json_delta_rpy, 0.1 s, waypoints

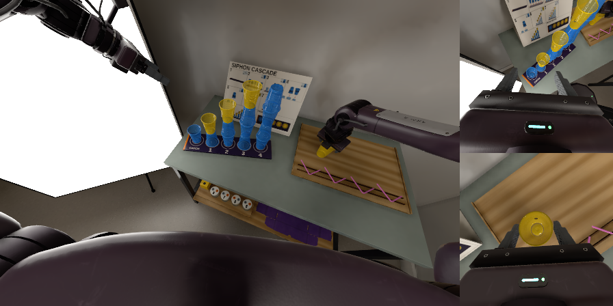R 603 -417 850, 35 -39 -85, -75 -66 0, 71. L 573 266 1168, 43 -45 -78, -75 -66 -3, 77. Base. Camera 127 7 1420, 56 5 -83, 9 -100 0

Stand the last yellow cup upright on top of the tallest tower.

{"right": {"position": {"x": 0.5, "y": 0.5, "z": 0.6}, "rotation": {"roll": -0.1, "pitch": 0.3, "yaw": 0.0}, "grip": 0.63}, "left": {"position": {"x": -0.1, "y": -0.5, "z": 0.2}}, "base": {"forward": -0.1, "left": 0.1, "turn_left": 0.0}}
